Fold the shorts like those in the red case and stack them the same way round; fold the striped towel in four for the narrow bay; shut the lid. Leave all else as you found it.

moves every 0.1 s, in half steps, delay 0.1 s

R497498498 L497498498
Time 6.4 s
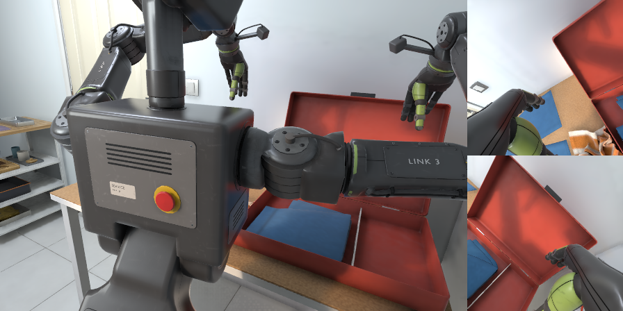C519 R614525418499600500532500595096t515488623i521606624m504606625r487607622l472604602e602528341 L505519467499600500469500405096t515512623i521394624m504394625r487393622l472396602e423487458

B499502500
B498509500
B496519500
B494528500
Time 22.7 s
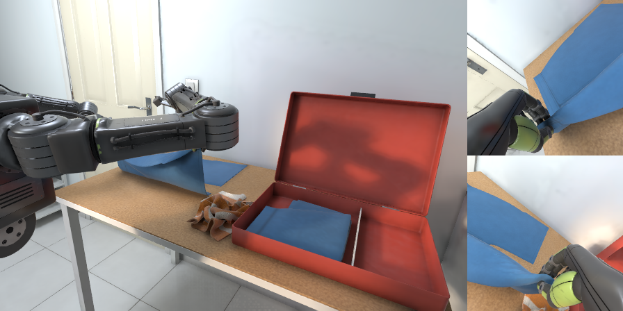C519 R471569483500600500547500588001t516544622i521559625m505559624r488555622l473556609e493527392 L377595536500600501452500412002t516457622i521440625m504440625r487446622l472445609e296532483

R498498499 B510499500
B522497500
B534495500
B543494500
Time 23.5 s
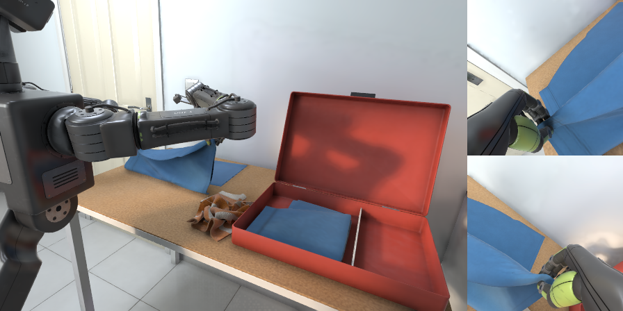C519 R483570508500600500548500588001t516544622i521559625m505559624r488555622l473556609e504527415 L389595561499600500452500412002t516457622i521440625m504440625r487446622l472445609e307532505

B532495500
B523497500
B511499500
hold
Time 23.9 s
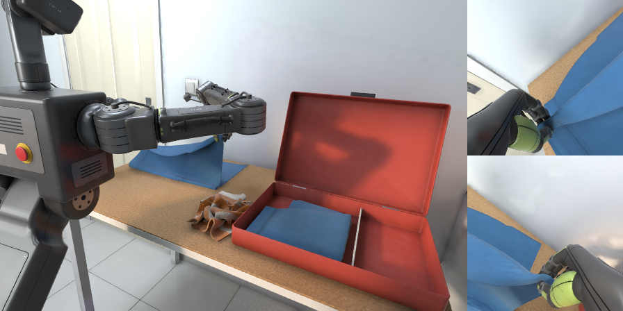C519 R489569520500600500548500588001t516544622i521559625m505559624r488555622l473556609e511527427 L395595572499600500452500412002t516457622i521440625m504440625r487446622l472445609e313532518

hold
hold
L501500503498500499500
hold
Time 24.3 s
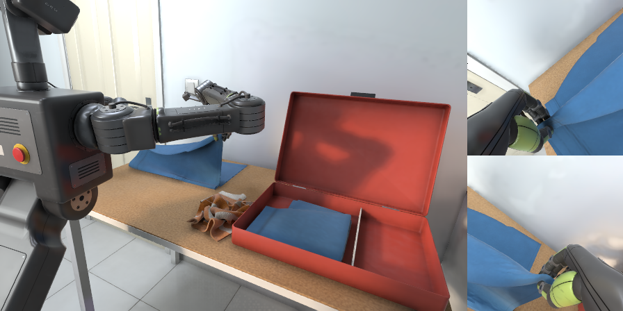C519 R488569518500600501548499588001t516544622i521559625m505559624r488555622l473556609e511527428 L394594571500600501452501412002t516457622i521440625m504440625r487446622l472445609e313532518

hold
hold
hold
hold
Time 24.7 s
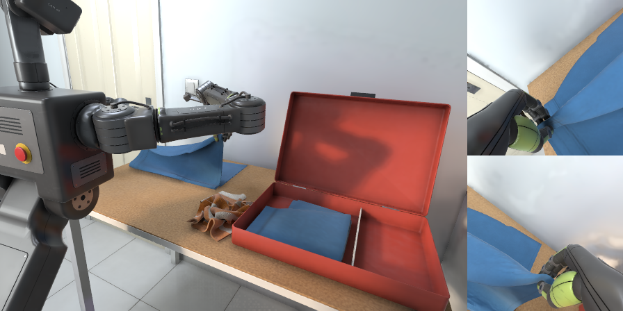C519 R489569519500600500548500588001t516544622i521559625m505559624r488555622l473556609e511527428 L395595572500600500452500412002t516457622i521440625m504440625r487446622l472445609e314532519

hold
hold
hold
hold
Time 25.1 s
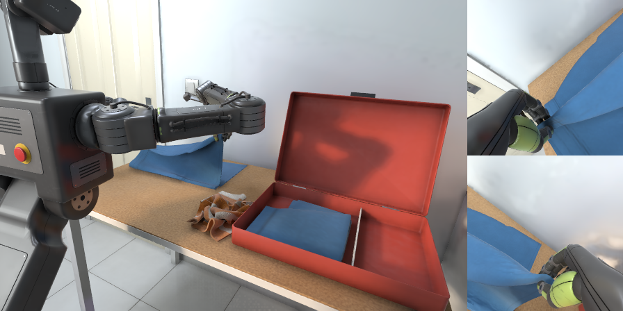C519 R489569519500600500548500588001t516544622i521559625m505559624r488555622l473556609e511527428 L395595572500600500452500412002t516457622i521440625m504440625r487446622l472445609e314532519

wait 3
R498498499
hold
R501500503 L498498499
R504502512 L499500502499500502500
R509508523 L499504504496500502500
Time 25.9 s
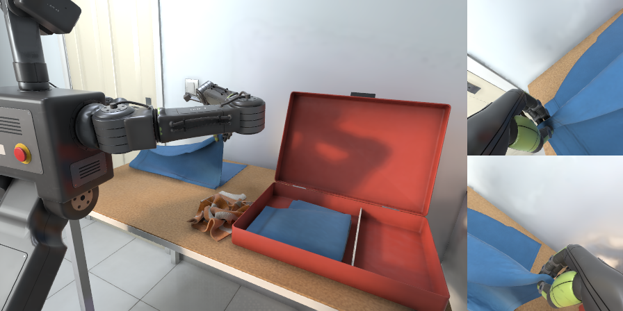C519 R489570520500600500548500588001t516544622i521559625m505559624r488555622l473556609e511527429 L395595572500600500452500412002t516457622i521440625m504440625r487446622l472445609e314532519

R516514534497500501500 L500508507494500501500
R519518541 L501508510494500501500
R518520543 L501508510495500504500
R518522543500500500500 L500508507495500504500
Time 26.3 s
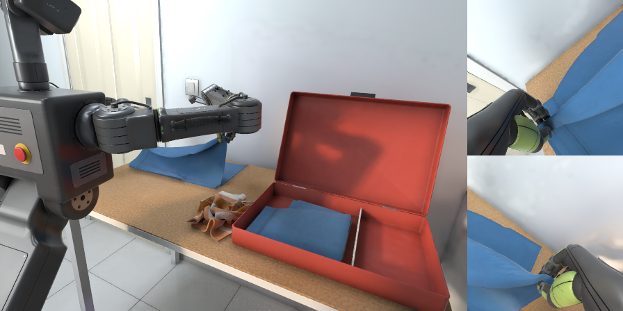C519 R493573528499600499548502588001t516544622i521559625m505559624r488555622l473556609e509528434 L395597574498600496452496412002t516457622i521440625m504440625r487446622l472445609e316533519

R519522541 L500508507493500503500i499517494
R518524538499500502500 L499508509493500503500
R518526538 L500510507495500504500t502477489m500509497r500501500
R518530538e481506536 L500510507495500504500
